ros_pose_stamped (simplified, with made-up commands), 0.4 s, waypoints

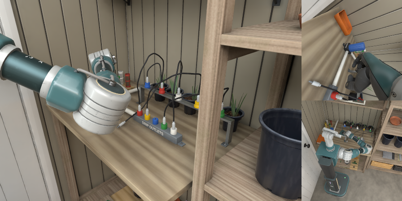R 537 20 126, 51 -4 -86, 10 100 1, 15, tips 17 26 106, 17 68 108, 6 43 75, -10 41 66, -22 39 59. Base. Camera 113 -748 480, 57 71 -41, 78 -63 -2
pose: {position: {x: 0.5371, y: 0.0198, z: 0.1259}, orientation: {x: 0.048, y: 0.963, z: -0.008, w: 0.266}}
gripper: {position: 0.0148}
thumb: {thumb_x: 0.0173, thumb_y: 0.0258, thumb_z: 0.1062}
index: {index_x: 0.0175, index_y: 0.0676, index_z: 0.1075}
middle: {middle_x: 0.0065, middle_y: 0.0435, middle_z: 0.0747}
ring: {ring_x: -0.0102, ring_y: 0.0406, ring_z: 0.0660}
little: {little_x: -0.0217, little_y: 0.0390, little_z: 0.0594}
base: {forward: 0.0000, left: 0.0000, turn_left: 0.000}

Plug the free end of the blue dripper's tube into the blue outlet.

pose: {position: {x: 0.5210, y: -0.0351, z: 0.0901}, orientation: {x: 0.079, y: 0.995, z: -0.001, w: 0.068}}
gripper: {position: 0.0151}
thumb: {thumb_x: 0.0172, thumb_y: 0.0258, thumb_z: 0.1062}
index: {index_x: 0.0171, index_y: 0.0676, index_z: 0.1075}
middle: {middle_x: 0.0065, middle_y: 0.0435, middle_z: 0.0748}
ring: {ring_x: -0.0102, ring_y: 0.0407, ring_z: 0.0658}
little: {little_x: -0.0214, little_y: 0.0390, little_z: 0.0594}
